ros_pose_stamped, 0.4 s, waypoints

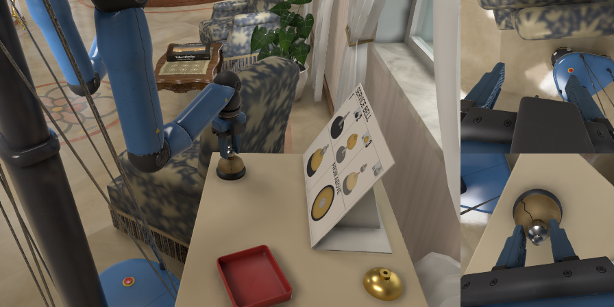R 389 -152 79, 0 0 -100, 100 -7 0, 37. L 384 485 134, 0 0 -100, 0 -100 0, 94. Base. Camera -293 -934 738, 55 63 -54, 74 -67 -4
right_pose: {position: {x: 0.3891, y: -0.1517, z: 0.0786}, orientation: {x: -0.732, y: -0.682, z: 0.000, w: 0.001}}
right_gripper: {position: 0.0365}
left_pose: {position: {x: 0.3838, y: 0.4849, z: 0.1338}, orientation: {x: 1.000, y: 0.000, z: 0.000, w: 0.000}}
left_gripper: {position: 0.0940}
base: {forward: 0.0000, left: 0.0000, turn_left: 0.000}

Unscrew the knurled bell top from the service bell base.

right_pose: {position: {x: 0.3890, y: -0.1516, z: 0.0787}, orientation: {x: -0.954, y: -0.300, z: 0.000, w: 0.001}}
